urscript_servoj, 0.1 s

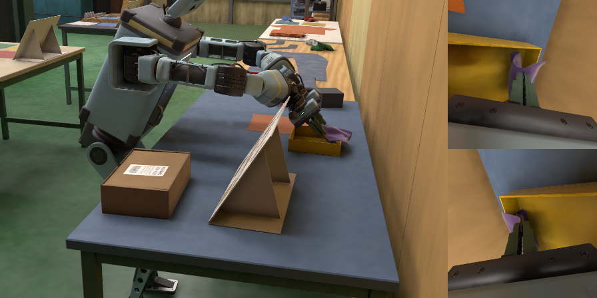R joints 115 16 -105 78 46 -60 -8, 699 -68 70, 70 0 -71, -71 3 -70, 5. L joints 113 11 -100 74 48 -61 -15, 700 21 83, 69 -5 -72, 72 -4 69, 2. Torso joints 417. Base. Camera 646 -1947 662, -15 93 -34, 98 18 3
servoj([1.9988, 0.2828, -1.8248, 1.3697, 0.8094, -1.0499, -0.1337]) # right
rq_move(244) # right
servoj([1.9709, 0.1939, -1.7421, 1.2891, 0.8331, -1.0607, -0.2629]) # left
rq_move(250) # left
set_torso([0.417])
set_base([0.000, 0.000, 0.0000])

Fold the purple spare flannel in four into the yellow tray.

servoj([1.9987, 0.2823, -1.8228, 1.3688, 0.8173, -1.0521, -0.1392]) # right
rq_move(240) # right
servoj([1.9688, 0.1953, -1.7427, 1.2940, 0.8290, -1.0623, -0.2584]) # left
rq_move(245) # left
